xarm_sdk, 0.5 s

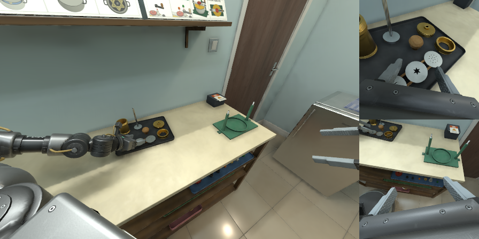R 534 -282 263, 41 63 -66, 91 -35 23, 110. L 475 446 47, 82 -5 -58, -6 -100 0, 78. Base. Camera 130 34 554, 73 31 -61, 39 -92 0
right.set_servo_cartesian([534.3, -281.6, 262.6, 160.5, -45.5, 83.0])
right.set_gripper_position(850)
left.set_servo_cartesian([475.0, 446.1, 47.0, 179.9, -54.9, -3.5])
left.set_gripper_position(603)
base.move(0.0, 0.0, 0.0)

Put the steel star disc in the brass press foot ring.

right.set_servo_cartesian([534.6, -281.6, 262.5, 160.5, -45.5, 83.0])
left.set_servo_cartesian([479.8, 446.3, 24.8, 179.9, -54.9, -3.6])
base.move(0.1, 0.0, 0.0)
